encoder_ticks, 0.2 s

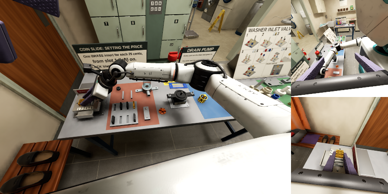R joints 76 8 -86 80 -89 40 -20, 485 212 67, 8 77 -63, 99 -10 0, 31. L joints 76 41 -13 123 -60 88 9, 295 73 426, 7 -89 -45, -100 -9 3, 128. Torso joints 368. Base. Head -13 52. Camera 144 -16 451, 61 -14 -78, -22 -98 0
2912,2142,1068,2962,1034,2506,1825,31,2918,2513,1904,3442,1370,3044,2149,128,368,0,0,2048,1904,2635

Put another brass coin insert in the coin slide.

2916,2147,1070,2969,1035,2508,1829,48,2918,2513,1904,3445,1370,3043,2150,128,369,0,0,2048,1904,2634
